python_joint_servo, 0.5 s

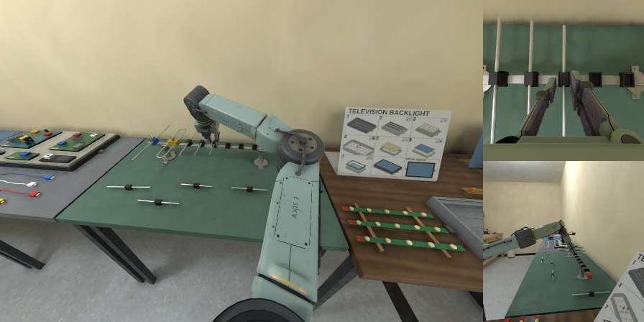R joints 11 106 -85 79 -99 84 61, 842 303 126, 46 7 -88, 14 -99 0, 25. Torso joints 612. Base. Camera 240 21 505, 77 19 -61, 24 -97 0
arm.servo_j([0.199, 1.859, -1.486, 1.377, -1.725, 1.465, 1.059])
arm.gripper.move(0.025)
torso.move(0.612)
base.move(0.000, 0.000, 0.000)

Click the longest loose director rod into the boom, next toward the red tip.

arm.servo_j([0.319, 1.916, -1.406, 1.386, -1.653, 1.507, 0.956])
arm.gripper.move(0.031)
